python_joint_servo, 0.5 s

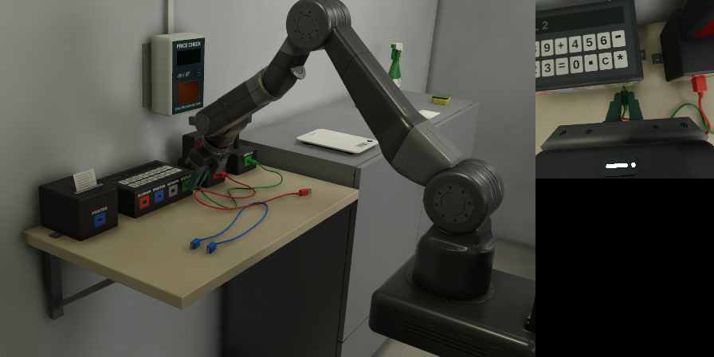R joints 2 57 68 1 27 -1, 764 -83 45, 47 -1 -89, -2 -100 -1, 12. Torso joints 438. Camera -220 1129 616, 50 -80 -33, -84 -55 5
arm.servo_j([0.027, 1.000, 1.183, 0.017, 0.473, -0.016])
arm.gripper.move(0.012)
torso.move(0.438)

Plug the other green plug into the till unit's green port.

arm.servo_j([0.027, 1.017, 1.158, 0.007, 0.469, -0.008])
arm.gripper.move(0.000)
